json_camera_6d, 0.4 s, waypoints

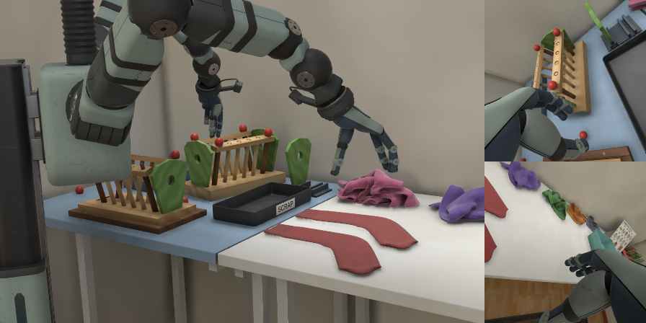R 209 11 1229, 3 98 21, 97 -8 24, 81, tips 13 -10 103, 18 89 104, 3 90 105, -11 90 102. L -75 -75 1858, -7 100 7, -13 6 -99, 39, tips 13 -14 105, 20 -65 106, 5 -65 105, -8 -34 55. Base. Camera 531, -4 -98 -21
{"right": {"position": [0.209, 0.011, 1.229], "rotation": [-0.253, -0.194, 0.948, 0.967, -0.084, 0.241], "gripper": 0.081, "thumb": [0.013, -0.010, 0.103], "index": [0.018, 0.089, 0.104], "middle": [0.003, 0.090, 0.105], "ring": [-0.011, 0.090, 0.102]}, "left": {"position": [-0.075, -0.075, 1.858], "rotation": [0.989, 0.074, -0.128, -0.133, 0.063, -0.989], "gripper": 0.039, "thumb": [0.013, -0.014, 0.105], "index": [0.020, -0.065, 0.106], "middle": [0.005, -0.065, 0.105], "ring": [-0.008, -0.034, 0.055]}, "base": [0.000, 0.000, 0.000]}

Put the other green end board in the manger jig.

{"right": {"position": [0.209, 0.011, 1.229], "rotation": [-0.253, -0.194, 0.948, 0.967, -0.084, 0.241], "gripper": 0.081, "thumb": [0.013, -0.010, 0.103], "index": [0.018, 0.089, 0.104], "middle": [0.003, 0.090, 0.105], "ring": [-0.011, 0.090, 0.102]}, "left": {"position": [-0.025, -0.083, 1.892], "rotation": [0.813, 0.098, -0.574, -0.582, 0.167, -0.796], "gripper": 0.039, "thumb": [0.013, -0.013, 0.105], "index": [0.020, -0.065, 0.106], "middle": [0.005, -0.065, 0.105], "ring": [-0.008, -0.034, 0.055]}, "base": [0.000, 0.000, 0.000]}
